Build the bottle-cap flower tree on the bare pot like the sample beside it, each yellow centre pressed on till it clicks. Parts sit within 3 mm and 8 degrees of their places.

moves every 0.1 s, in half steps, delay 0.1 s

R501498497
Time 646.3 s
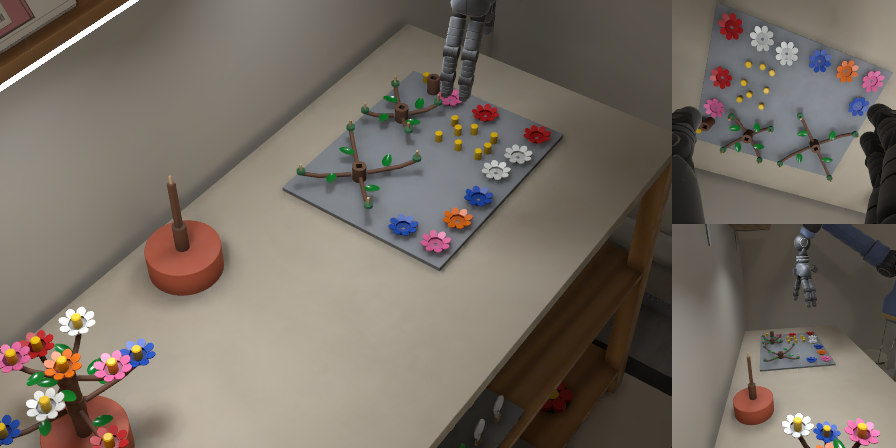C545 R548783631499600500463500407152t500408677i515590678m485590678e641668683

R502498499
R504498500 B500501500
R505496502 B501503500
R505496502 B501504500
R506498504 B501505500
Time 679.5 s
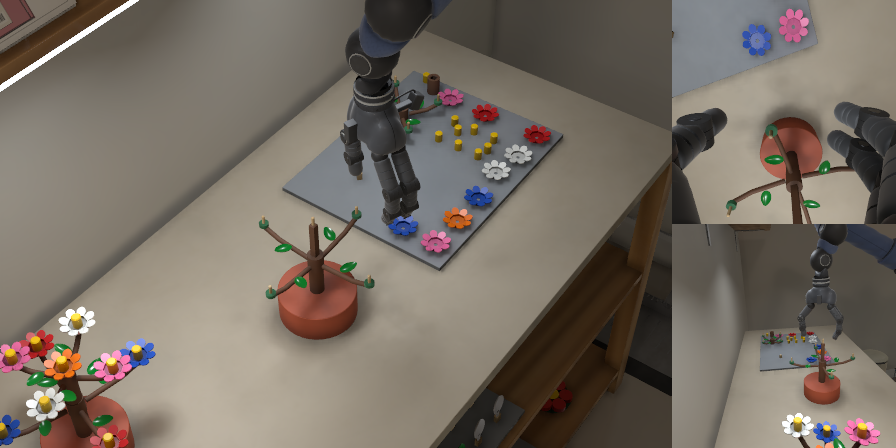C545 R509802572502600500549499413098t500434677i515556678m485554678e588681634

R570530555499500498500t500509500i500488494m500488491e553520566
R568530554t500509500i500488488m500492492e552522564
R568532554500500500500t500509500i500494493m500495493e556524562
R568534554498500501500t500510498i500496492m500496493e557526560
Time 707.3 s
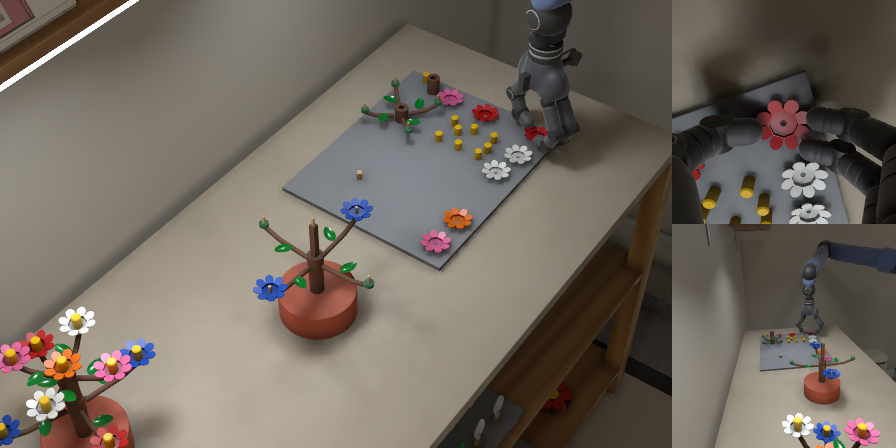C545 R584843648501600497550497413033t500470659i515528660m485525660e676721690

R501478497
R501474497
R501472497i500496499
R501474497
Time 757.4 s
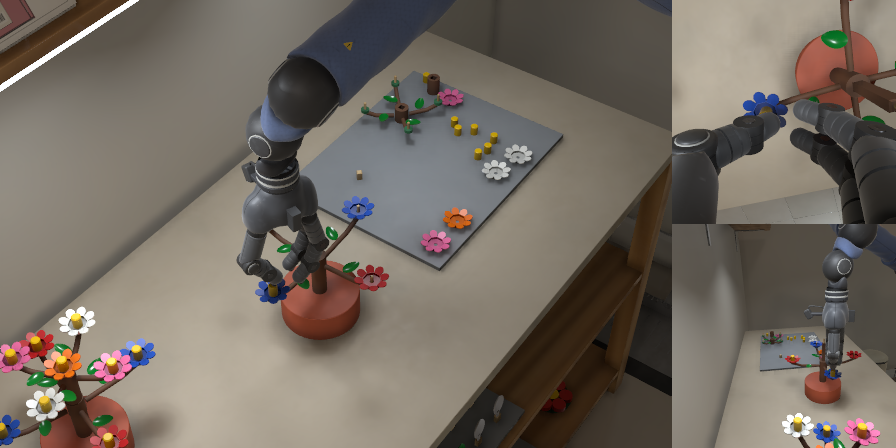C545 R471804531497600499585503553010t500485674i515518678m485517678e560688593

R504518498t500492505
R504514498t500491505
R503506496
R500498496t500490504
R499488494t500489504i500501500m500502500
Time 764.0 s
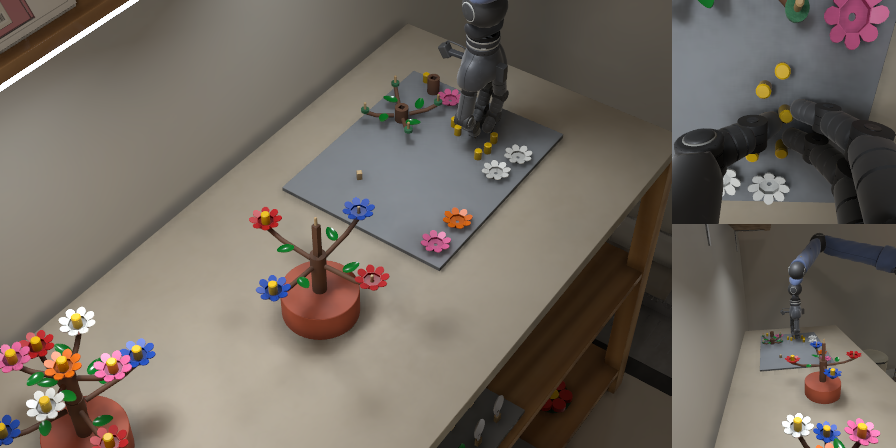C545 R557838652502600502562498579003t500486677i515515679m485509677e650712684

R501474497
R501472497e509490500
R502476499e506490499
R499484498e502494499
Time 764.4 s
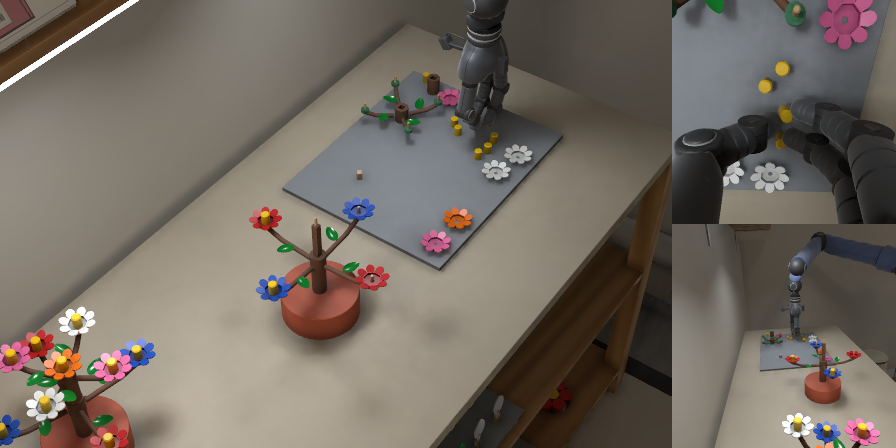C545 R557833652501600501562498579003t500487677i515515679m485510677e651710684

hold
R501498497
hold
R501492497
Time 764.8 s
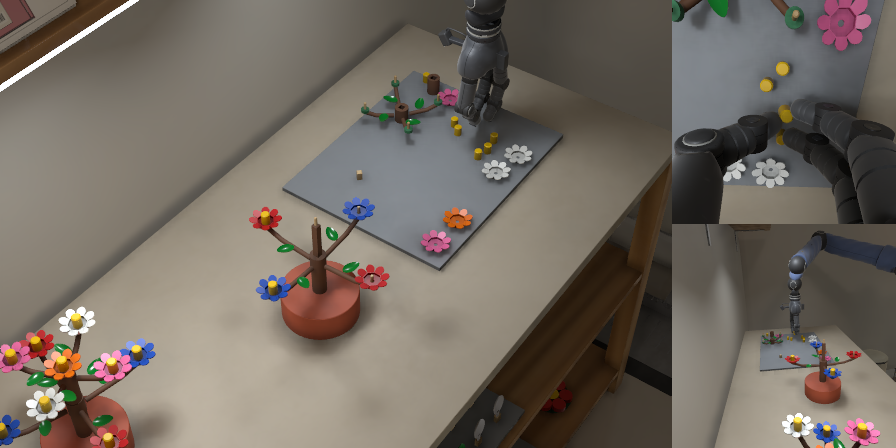C545 R557832652501600502562498579003t500487677i515515679m485510677e651708683

R500480496
R499464489501498502500
R493448475500496500500
R485436458500492500500
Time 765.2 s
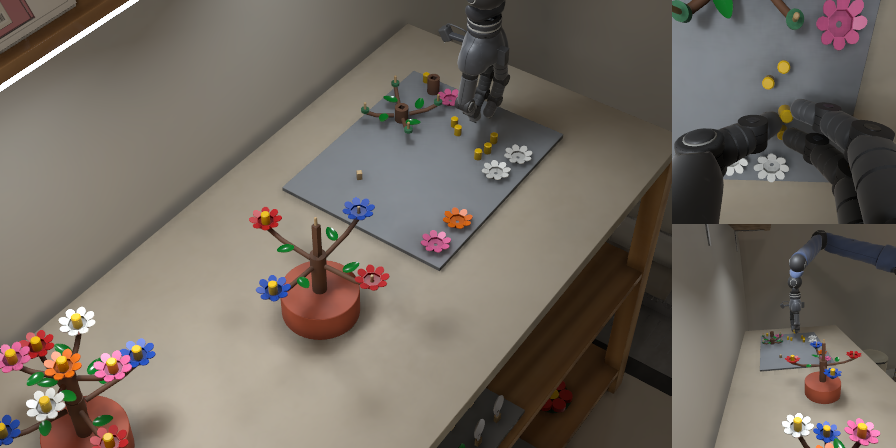C545 R557828651501600502561498579003t500487677i515515679m485510677e652707683

R476434439500486500500e467460478
R473438424500478500500e456456472
R469444415500472500500e450458468
R468452413499468498500e445464468
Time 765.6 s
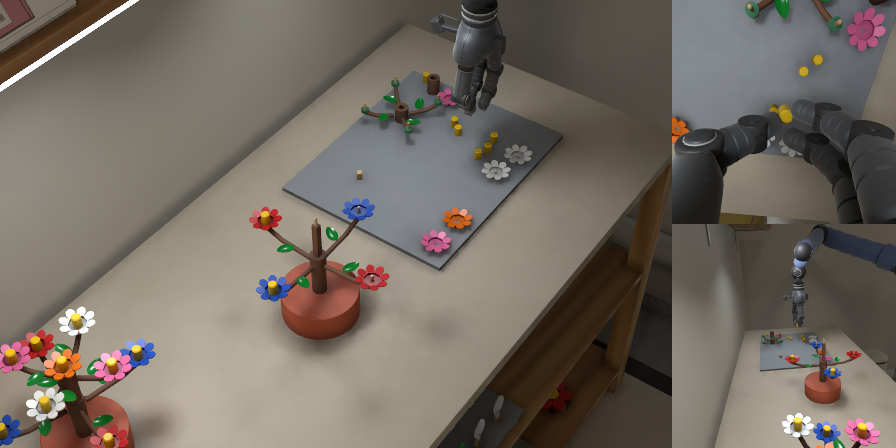C545 R551814639500600502552498585003t500487677i515515679m485510677e646698679

R466456410499466498500e442466465
R466462408500468500500e443466463
R467464405498468501500e441468459
R467466405498466501500e441472459
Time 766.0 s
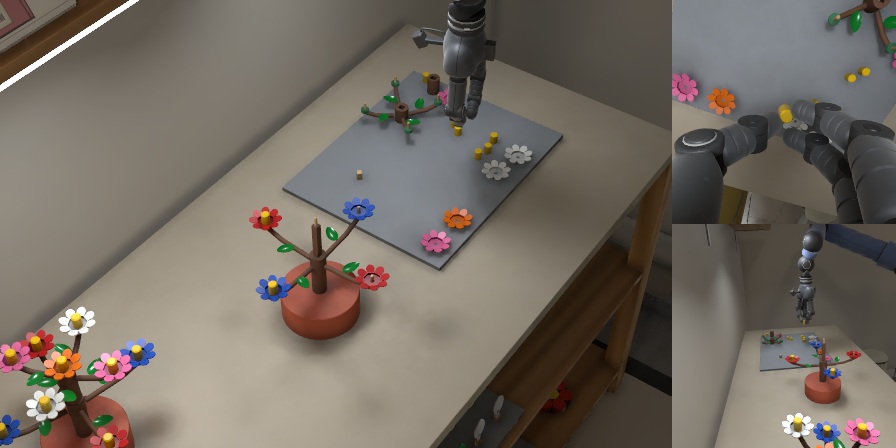C545 R544805620501600502530497595003t500487677i515515679m485510677e633689670

R465470406500468500500e439474456
R465474406500468500500e438476452
R464476404498468501500e439478451
R465478402498466501500e440480448
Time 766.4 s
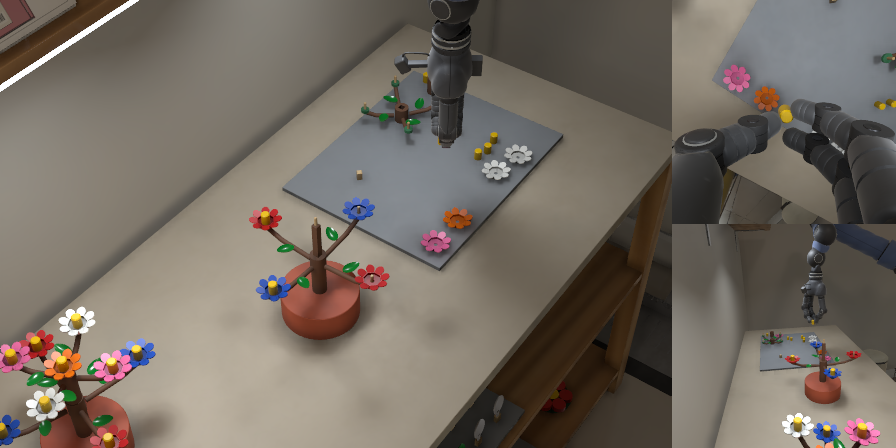C545 R535799599500600503505497600003t500487677i515515679m485510677e619681659

R464480404498468501500e440484447
R464482404500468500500e440484442
R463484402500468500500e439486440
R465488402498468501500e441490439
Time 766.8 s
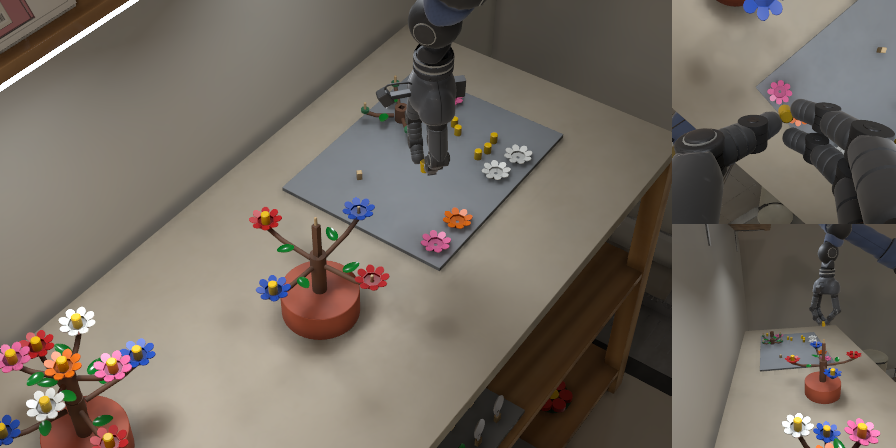C545 R527795578499600503480497598003t500487677i515515679m485510677e604676645

R464490404498468501500e444492438
R465496402498468501500e442496432
R465500402498474501500e442500432
R464504404500480500500
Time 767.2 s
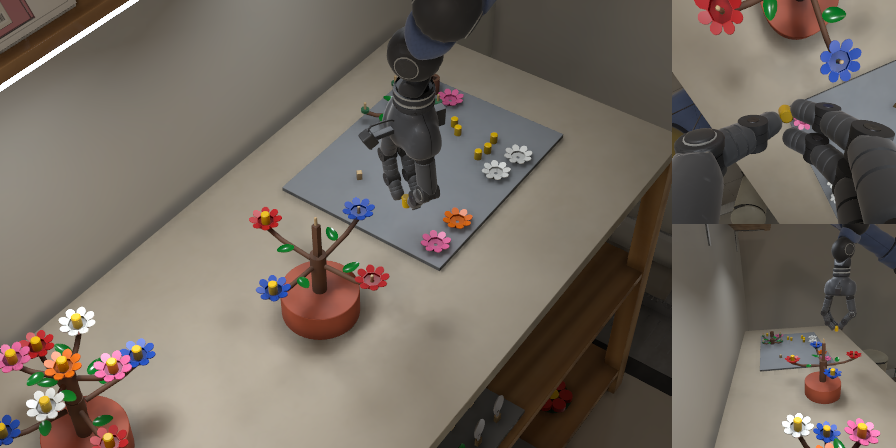C545 R518793557499600502456498590003t500487677i515515679m485510677e591673630

R469510415500488500500
R476516430
R484516452
R491512471
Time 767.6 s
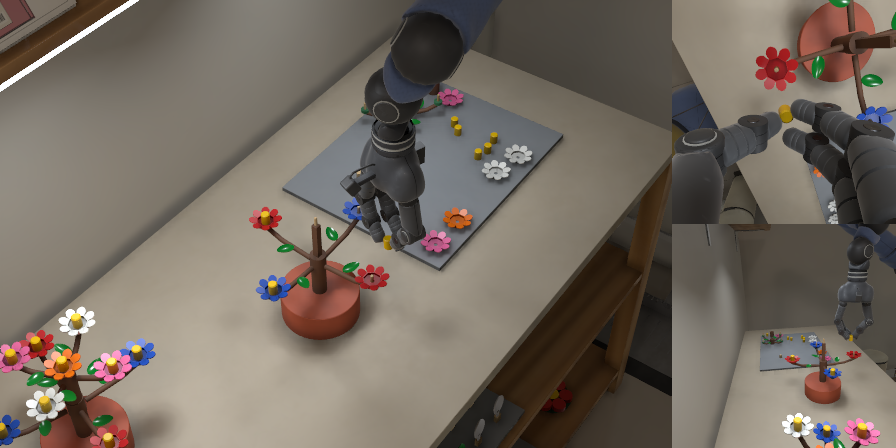C545 R512795540500600502447498585003t500487677i515515679m485510677e579674615

hold
R500500496
hold
hold
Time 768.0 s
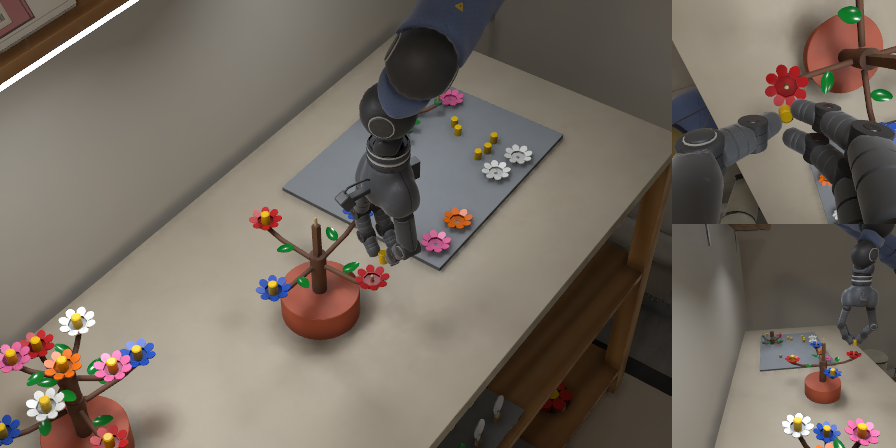C545 R510798535499600502448498585003t500487677i515515679m485510677e577675613

R489502490
R477506484
R480514485
R489520490
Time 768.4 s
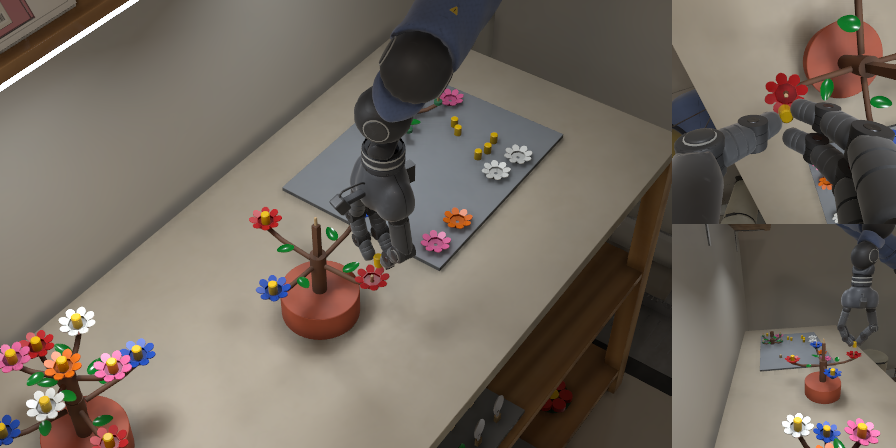C545 R507799534499600502448498585003t500487677i515515679m485510677e575676611

R496516495
R499508498499500503500
R501506497
R502508499
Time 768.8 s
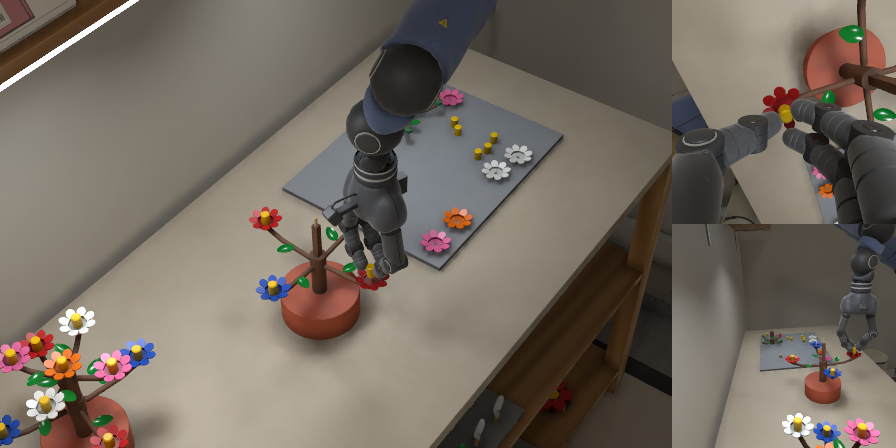C545 R505803533499600502448498585003t500487677i515515679m485510677e573679610

hold
R501500497
hold
hold
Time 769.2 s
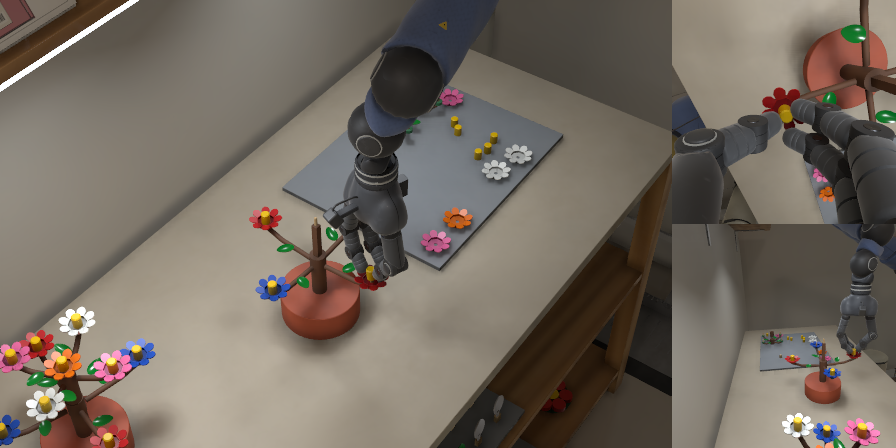C545 R505804533498600501448498585003t500487677i515515679m485510677e572680610

Rt500502500
Rt500501500i500499500
Rt500499500i500501500m500501500
Rt500498499i500502500m500503500
Rt500496499i500504499m500504500
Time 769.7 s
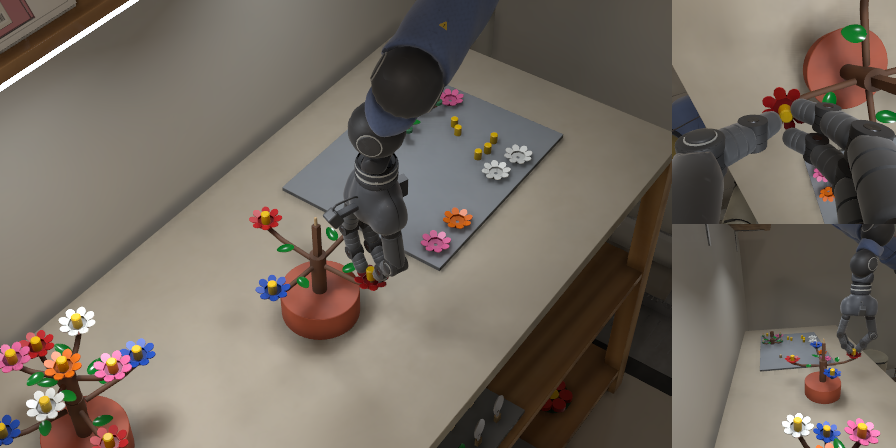C545 R505804533498600501448498585004t500486677i515516679m485510677e572680610

Rt500496500i500504500m500505500
Ri500503500m500504500
Ri500499500m500504500
R502496499t500499500m500503501
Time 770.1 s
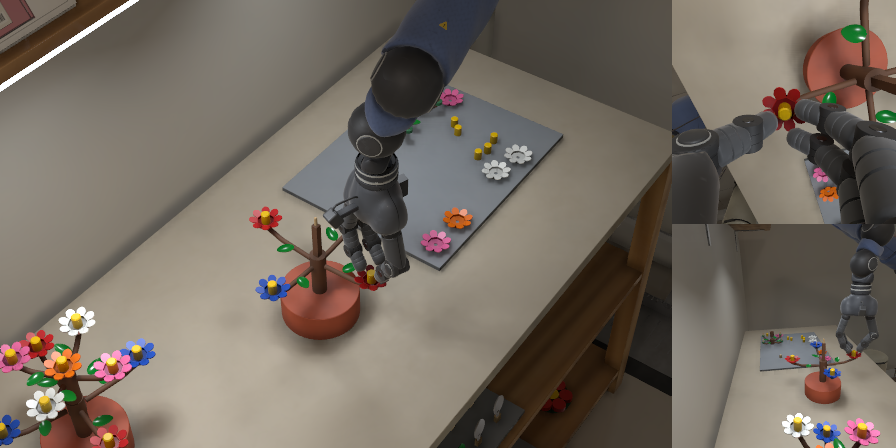C545 R505804533498600501448498585012t500482677i515520679m485514677e572680610

R498488501499500498500
R493478503
R484480512497500499500
R477490517496500497500
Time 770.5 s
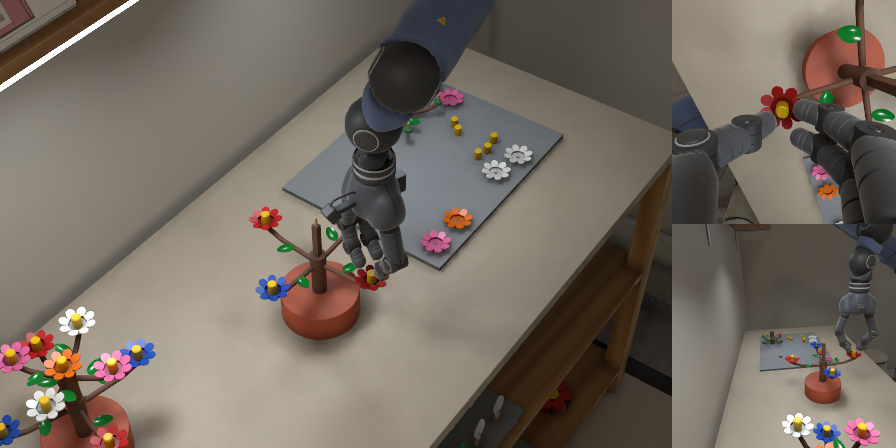C545 R504802534499600501448499585014t500481677i515518679m485517678e573679610

R484504514
R493512503e495508498
R499512498
R501510497
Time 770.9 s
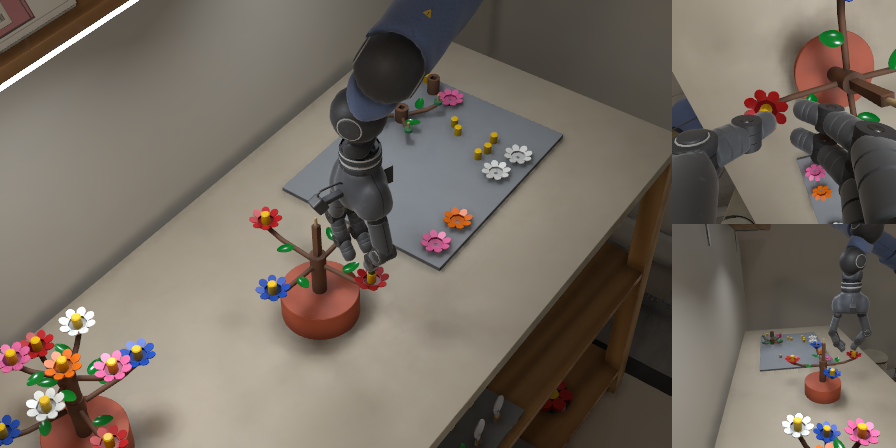C545 R501802537501600499448501585014t500481677i515518679m485517678e573680611

R502512499
R500516500
R498520501
R498524501
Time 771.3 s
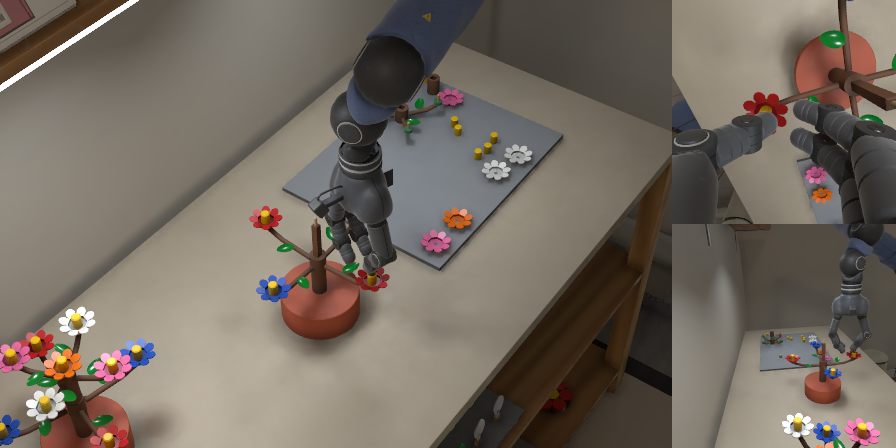C545 R501803537501600499448501585012t500482675i515518679m485517678e573681612

Rt500498502
R499522503t500496503
hold
Rt500494504
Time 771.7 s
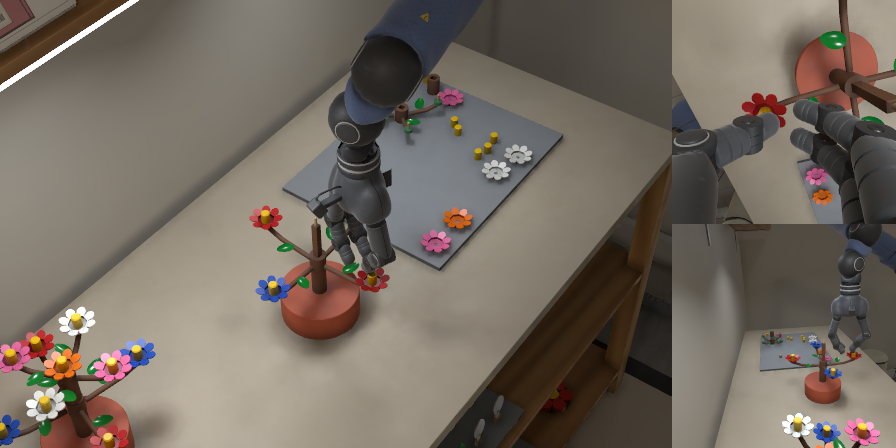C545 R500804537501600498448502585010t500484674i515518679m485517678e572682612

hold
R506498493t500492504
R507490492
R507484492t500492503
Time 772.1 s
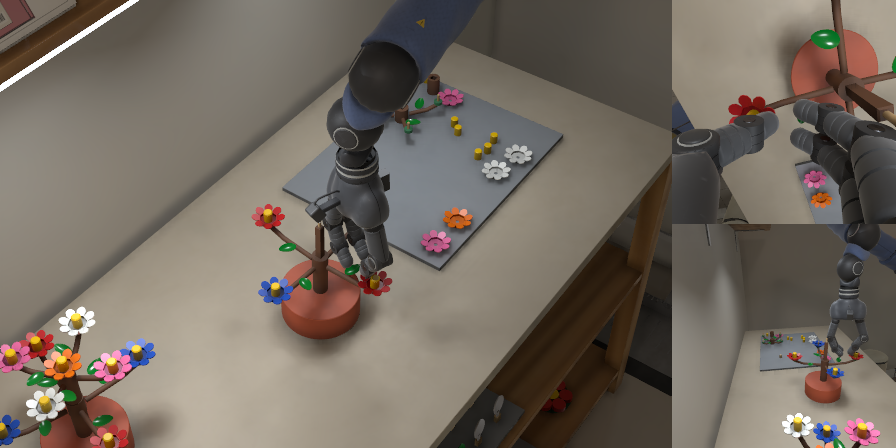C545 R500807538501600499448501585011t500483676i515518679m485517678e572682612

R506480493t500493502
R506476493t500492501i500501499m500502500
R506472493t500491501
R506468499t500494501
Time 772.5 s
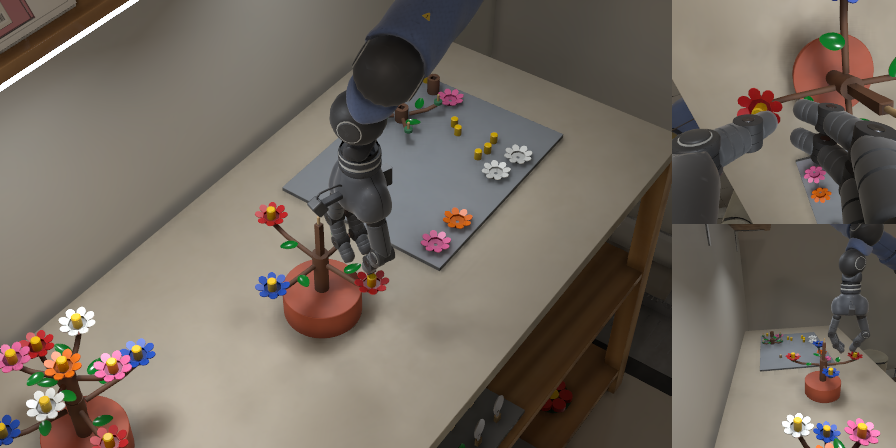C545 R501803537500600499448501585014t500481678i515518678m485518678e573680612

R510464522t500502499i500501500
R519466544500504500500t500505498
R529476566500516500500
R534486577500528500500
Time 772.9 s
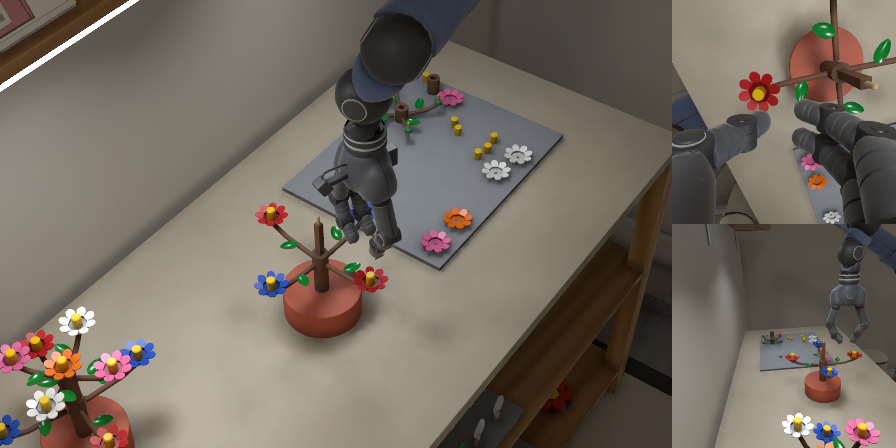C545 R503796542500600499449501586019t500477678i515519678m485519678e578676616

R530494574500534500500e540504561
R525500563502536499500t500501500
R524502555502536499500
R525506553502536499500
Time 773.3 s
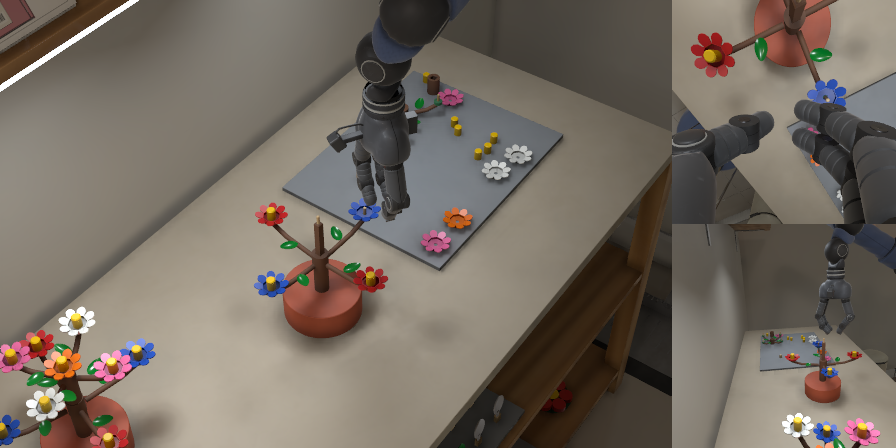C545 R510794558500600499471501596017t500479677i515519678m485519678e588676629

R524506555502538499500
R524506555502538499500
R525508554502536499500
R524510555502536499500
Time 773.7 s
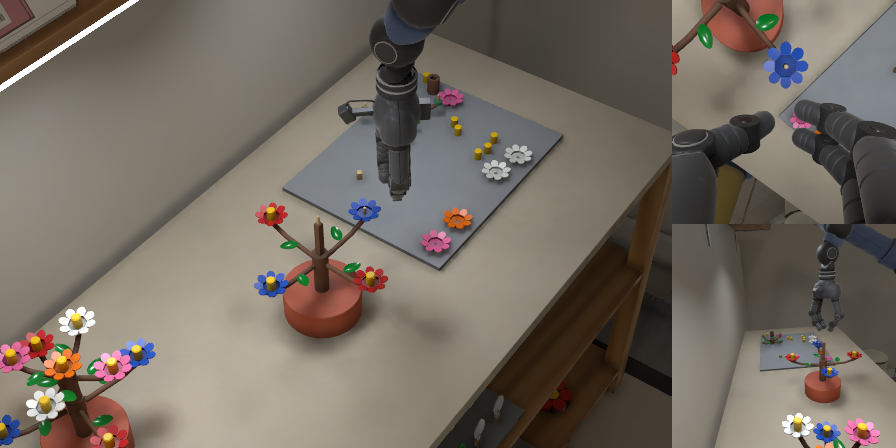C545 R515796571500600499499501600017t500480677i515519678m485519678e595680640

R524510555502538499500e531516538
R523512553502536499500e533514537
R523512553502536499500
R523512553502536499500
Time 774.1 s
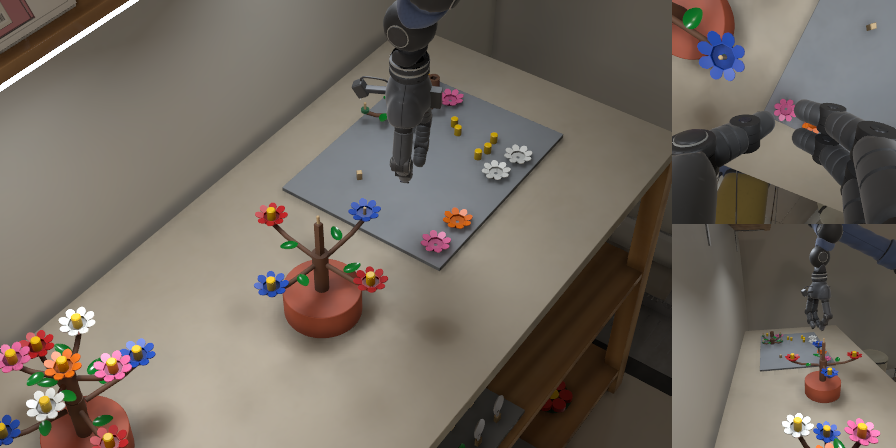C545 R520799584500600500527500596017t500480677i515519678m485519678e602683649

R523512553502538499500
R525514552502538499500
R525514552502536499500
R523514553502536499500e536520534
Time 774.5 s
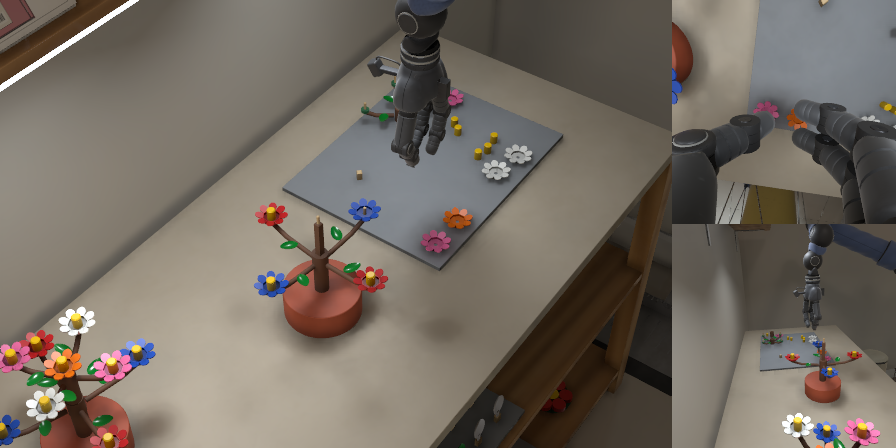C545 R525803596500600500554500584017t500480677i515519678m485519678e610688657

R523516553502536499500e535520532
R522516552502536499500e535522532
R522516552502538499500e535524532
R523516553502536499500e535526532
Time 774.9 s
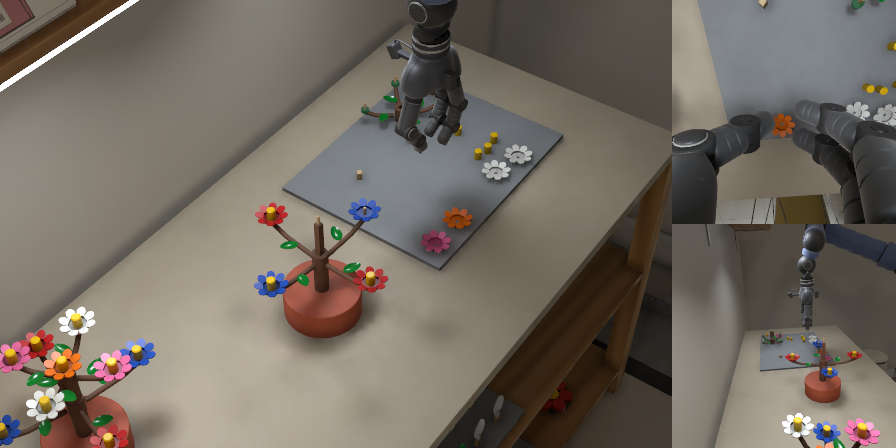C545 R530807609501600500575499566017t500480677i515519678m485519678e618692665

R523518553502536499500e537526531
R522520552502538499500e536526530
R522520552502538499500e535526528
R521520550502536499500e532528527
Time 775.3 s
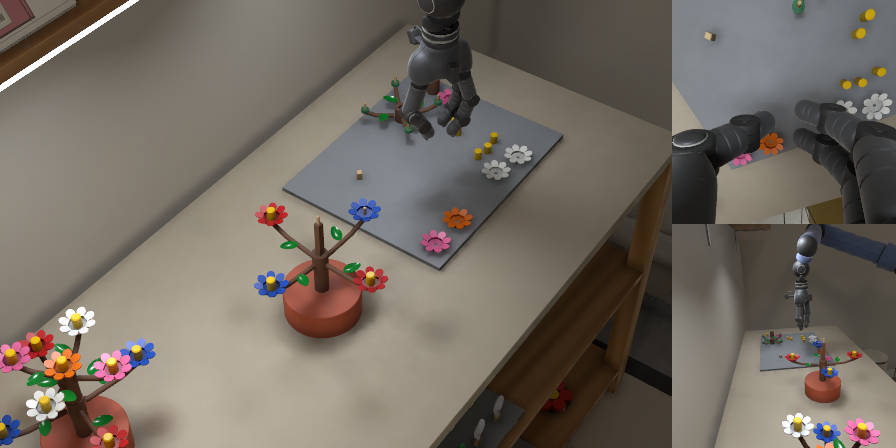C545 R535811621501600500591499542017t500480677i515519678m485519678e626697671

R522522552500536500500e534530526
R523526553500536500500e536530525
R525530559502536499500e539532526
R529536566502532499500e541536527
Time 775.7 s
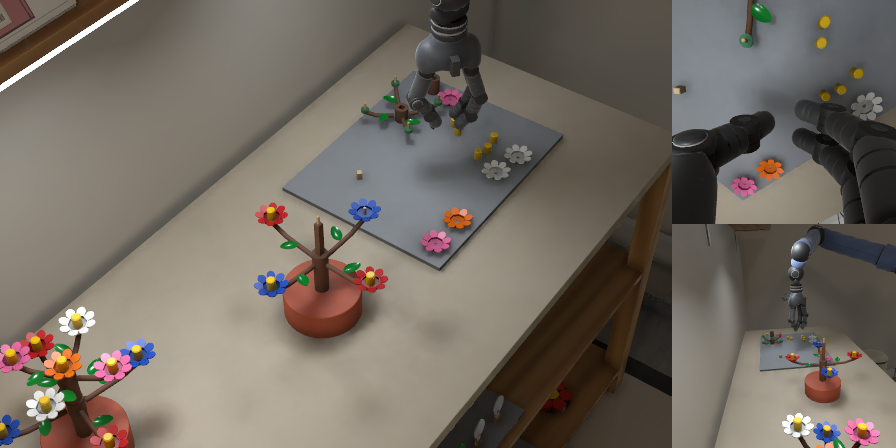C545 R540817633502600499599498515017t500480677i515519678m485519678e634703677

R527542567502520499500e539538526
R525546559502510499500e533534522
R519538540e520528515
R509524520501502502500e513520509
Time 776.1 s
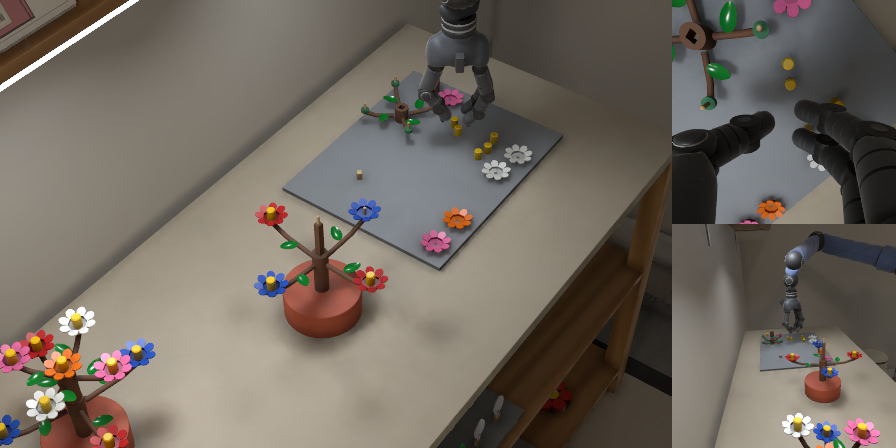C545 R546827648502600499600498498017t500480677i515519678m485519678e642710682

R505510506
hold
R501498497
hold
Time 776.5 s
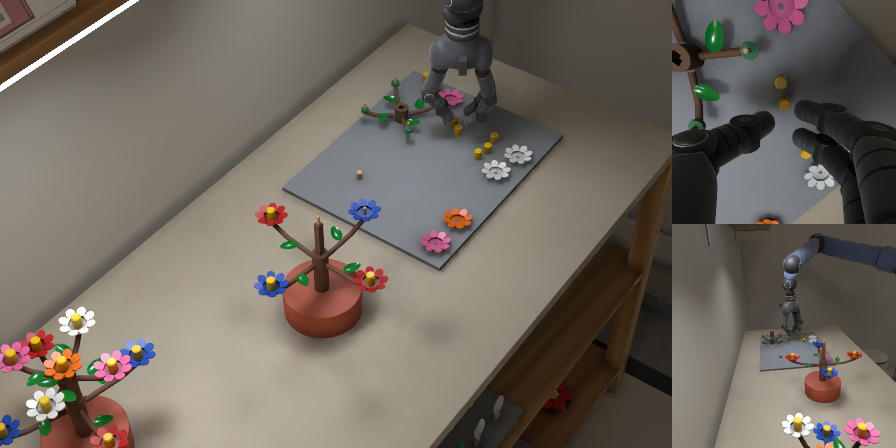C545 R547831651502600499600498497017t500480677i515519678m485519678e644712683

R501500497
R502506499
R502516499
R502524499
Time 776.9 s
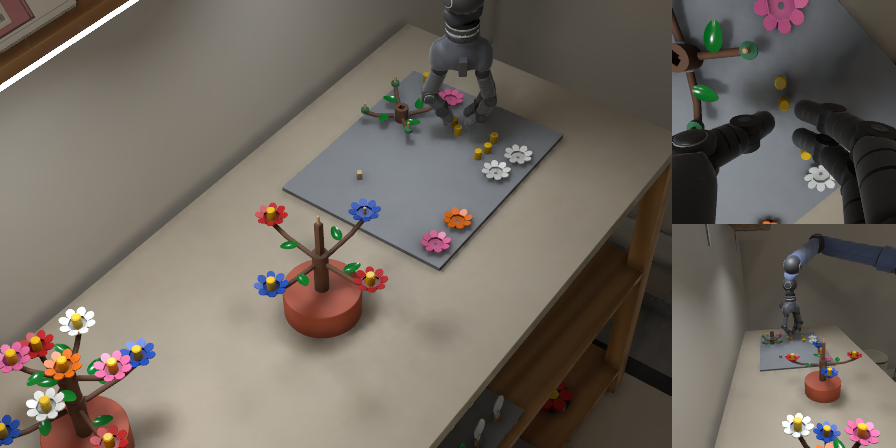C545 R548832651502600500600498497017t500480677i515519678m485519678e644713683

R499524498
R501516497
R503508496
R501506497
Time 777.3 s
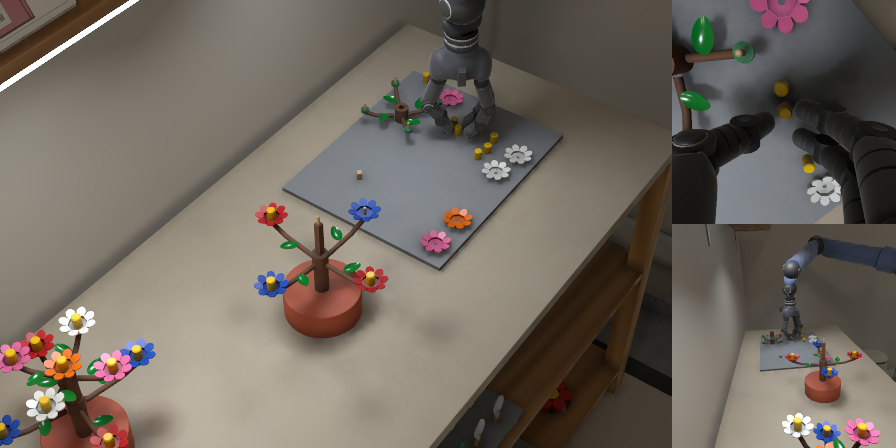C545 R547837651502600500600498497017t500480677i515519678m485519678e643716683

R501504497
hold
hold
Rt500505500i500496500m500495500
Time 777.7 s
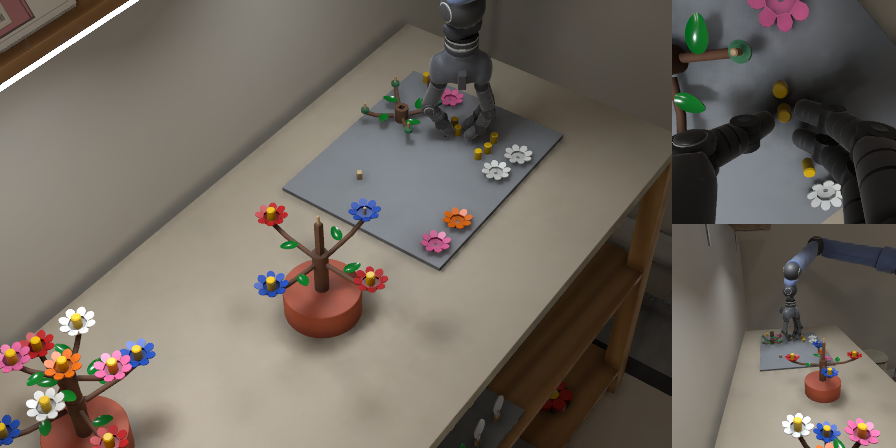C545 R548839651502600500600498497017t500480677i515519678m485519678e643716684

hold
Rt500505500i500496500m500495500
Rt500505500i500496500m500494500
Rt500505500i500496500m500495500
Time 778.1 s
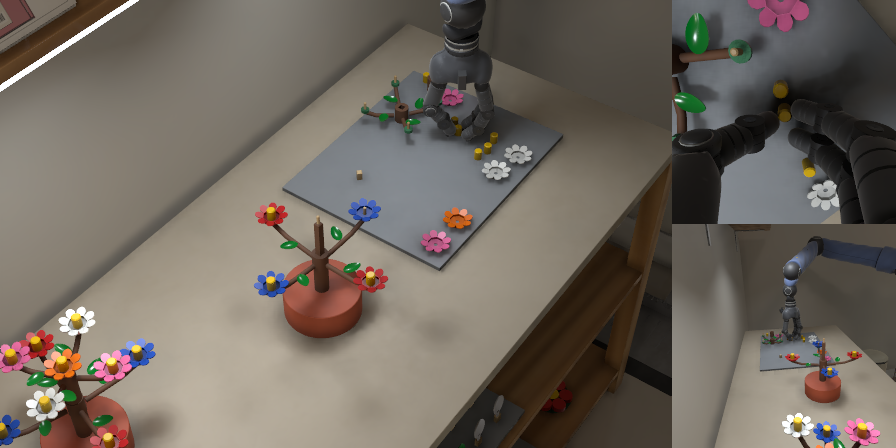C545 R548839651502600500600498497008t500484677i515516678m485515678e643716684

Rt500500499i500501500m500494500
Rt500502499i500499499m500498499
Rt500504499i500497499m500499499
Rt500504499
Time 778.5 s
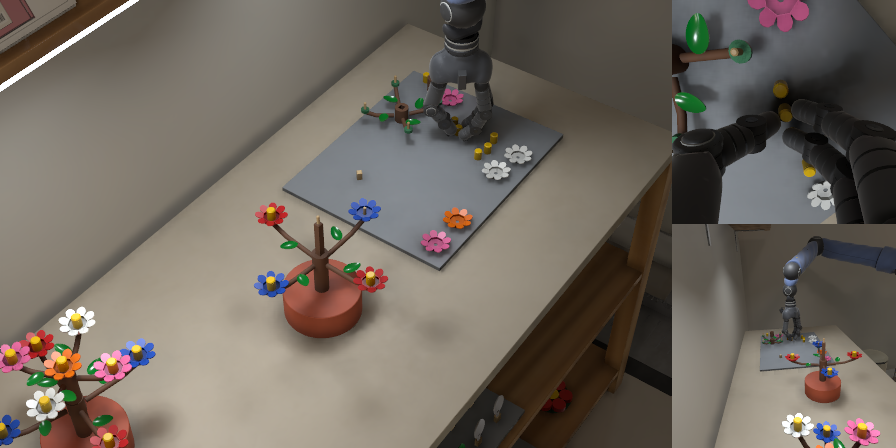C545 R548839651502600500600498497004t500486677i515516678m485509678e643716683

R501492497i500496499
R501484497
R501478497
R502474499
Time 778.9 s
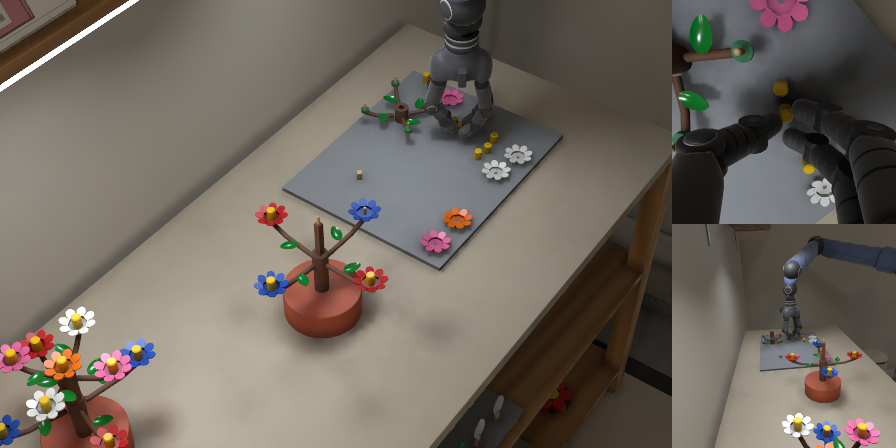C545 R548837651502600500600498497003t500487677i515516679m485509677e643716683

R502472499e503484496
R501474497e500486496
Re499494498
R501494497
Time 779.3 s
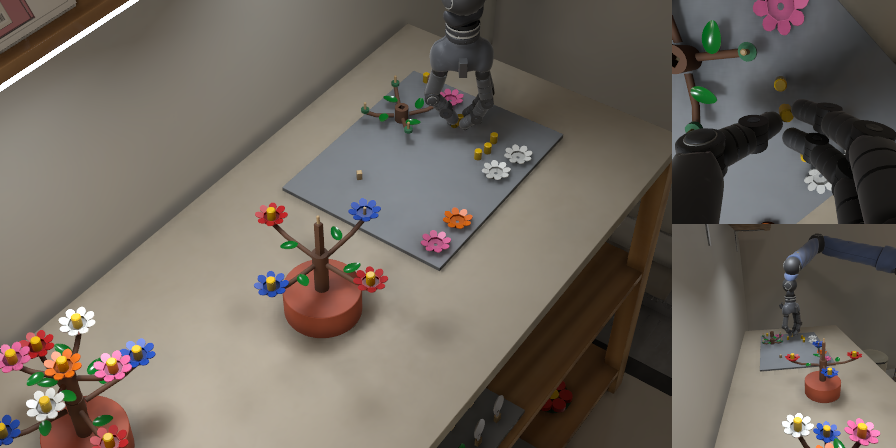C545 R548832651502600500600498497003t500487677i515516679m485509677e644713683

hold
hold
R498482496
R496464491
R487444477502508499500
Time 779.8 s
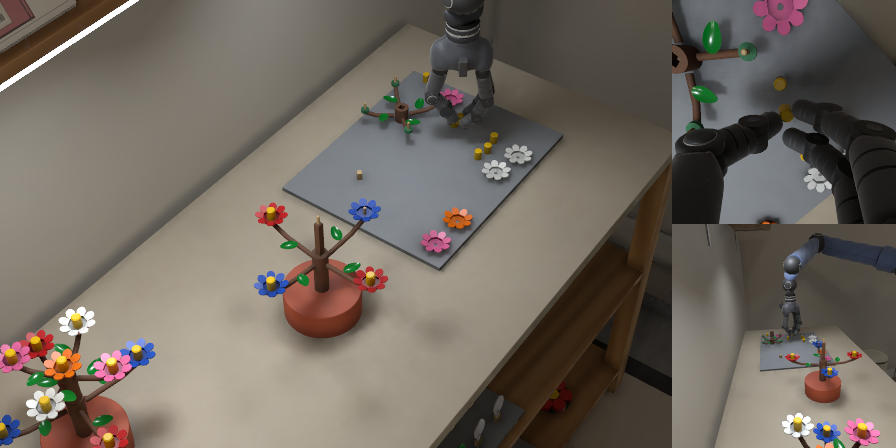C545 R547831651502600500600498497003t500487677i515516679m485509677e644712683

R479434464502516499500
R472440455500526500500e471466480
R472452454499534498500e465454472
R472458455499538498500e465458472
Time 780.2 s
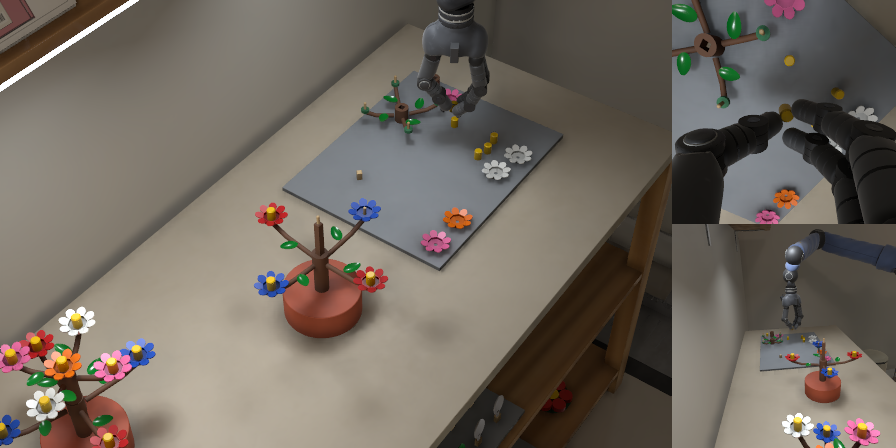C545 R543819644501600500599499485003t500487677i515516679m485510677e640705680

R472464455500538500500
R472468455500538500500
R472472454500538500500
R471474452500538500500e465468472
